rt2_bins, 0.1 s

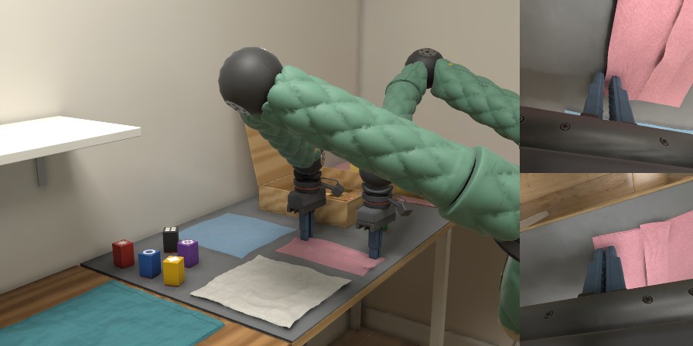R 476 41 14, 0 0 -100, 4 100 0, 2. L 676 33 15, 0 0 -100, 3 100 0, 8. Base. Camera -121 1277 564, 59 -77 -25, -80 -60 -1

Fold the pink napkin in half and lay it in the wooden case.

0 128 129 128 128 128 128 255 128 129 128 128 128 128 240 128 128 128
